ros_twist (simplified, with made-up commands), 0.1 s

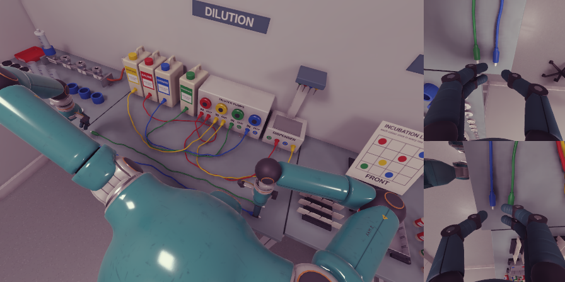R 283 -94 79, 5 -13 -99, 99 15 3, 23, tips 0 -21 145, 12 20 147, -12 20 147. L 170 718 81, 4 15 -99, -99 -13 -6, 23, tips 0 21 145, 12 -19 147, -12 -19 147. Base. Camera -86 -55 784, 58 28 -76, 52 -85 8

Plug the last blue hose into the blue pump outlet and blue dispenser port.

right_twist: {linear: {x: -0.011, y: 0.006, z: -0.059}, angular: {x: 0.00, y: -0.09, z: -0.09}}
right_gripper: {position: 0.023}
right_thumb: {thumb_x: 0.000, thumb_y: 0.000, thumb_z: 0.000}
right_index: {index_x: 0.000, index_y: 0.000, index_z: 0.000}
right_middle: {middle_x: 0.000, middle_y: 0.000, middle_z: 0.000}
left_twist: {linear: {x: 0.008, y: -0.024, z: -0.046}, angular: {x: 0.00, y: 0.00, z: 0.00}}
left_gripper: {position: 0.023}
left_thumb: {thumb_x: 0.000, thumb_y: 0.000, thumb_z: 0.000}
left_index: {index_x: 0.000, index_y: 0.000, index_z: 0.000}
left_middle: {middle_x: 0.000, middle_y: 0.000, middle_z: 0.000}
cmd_vel: {linear: {x: 0.000, y: 0.000}, angular: {z: 0.00}}
